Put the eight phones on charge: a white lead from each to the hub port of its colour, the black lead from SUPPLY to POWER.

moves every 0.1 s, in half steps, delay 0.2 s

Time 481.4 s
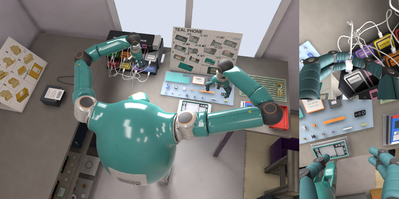C562 R570793406500600500592500462085t500449646i512550647m488550647e600722339 L455800467497600499424498565007t500514629i512493630m488487630e389752440

L519518586502460501500
L517516573503476499500
L513512552503490499500
L509510536
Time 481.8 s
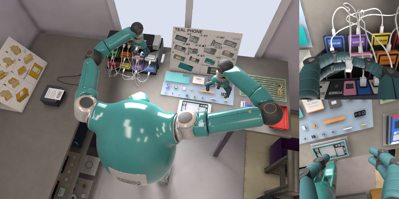C562 R570794406500600500592500462085t500449646i512550647m488550647e600722340 L459804488498600497404499528007t500514629i512493630m488487630e404752442

L505504519
hold
hold
hold
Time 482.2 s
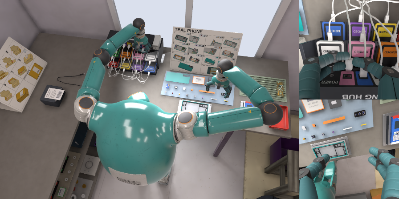C562 R570793406500600500592500462085t500449646i512550647m488550647e600722339 L461806496498600497403499524007t500514629i512493630m488487630e413751441

L504500509496500502500
L507498516492500502500
L508498514t500487492i500511494m500511495
L503500511
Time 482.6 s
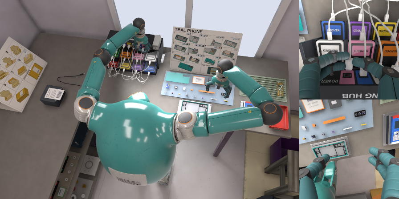C562 R570793406500600500592500462085t500449646i512550647m488550647e600722340 L461806497498600496403499524007t500514629i512493630m488487630e416750441

L500500512
L501500514503500499500
L501502517507500500500
L502504520510500499500
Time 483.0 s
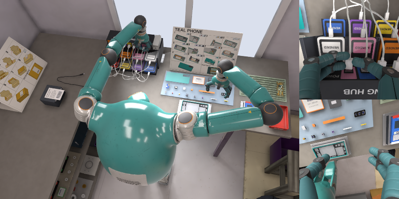C562 R570793406500600500592500462085t500449646i512550647m488550647e600722339 L462805499497600493403499524007t500514629i512493630m488487630e425748440

L501506522513500498500
L501506522513500498500
L500506519
hold
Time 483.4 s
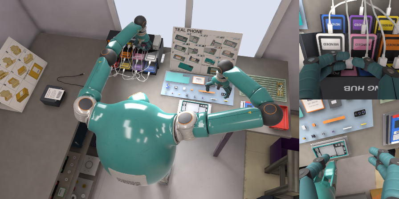C562 R570793406500600500592500462085t500449646i512550647m488550647e600722339 L463806501498600499403498524007t500514629i512493630m488487630e423749440

L499506518503500499500
hold
hold
L499502509t500486492m500511494
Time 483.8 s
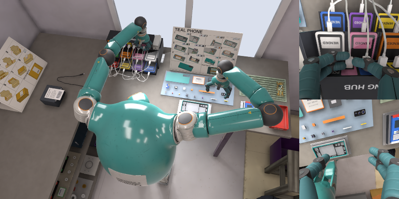C562 R570793406500600500592500462085t500449646i512550647m488550647e600722340 L463806501497600502403497524007t500514629i512493631m488487631e421749440

L499502502t500491495i500506496m500507496
L500502500t500499498i500497498m500500498
L499498497t500505500i500490500m500495500
L497484493t500506501i500489500m500494500
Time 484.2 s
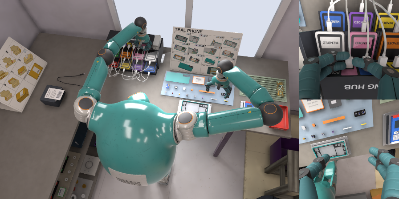C562 R570794406500600500592500462085t500449646i512550647m488550647e600722340 L463806501498600503403497524007t500514629i512493631m488487631e418749441

L493466484t500506501i500490500m500495500
L478452463499504497500t500503500i500495500m500497500
L459452440498508499500t500501500i500499500m500499500
L436462427498516499500
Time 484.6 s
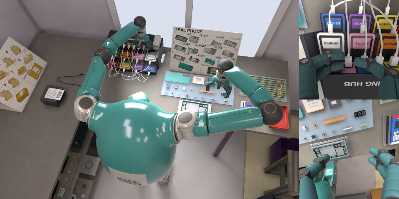C562 R570793407500600500592500462085t500449646i512550647m488550647e600722339 L462802500498600503403497524019t500519630i512483630m488482631e414748442

L421474425498526499500m500501500
L405486436497534501500
L395498449497538501500
L389506459498542499500
